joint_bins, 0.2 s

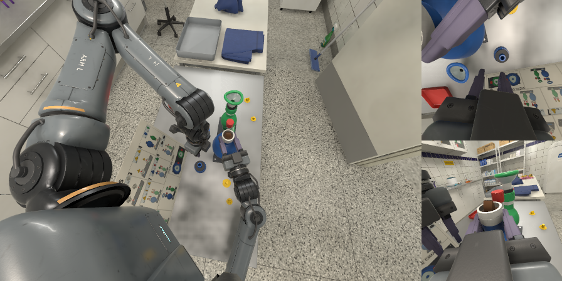R joints -5 -4 -29 106 -37 -14 3, 406 183 953, 43 90 0, 90 -43 0, 47. L joints 105 52 -119 141 -72 -7 102, 297 230 910, 0 0 -100, -96 -29 0, 32. Torso joints 397. Base. Head 49 67. Camera 198 44 1505, 25 29 -92, 76 -65 0

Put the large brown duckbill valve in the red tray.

128 128 128 127 128 129 128 99 154 137 131 121 119 158 62 88 129 128 128 128 128 128
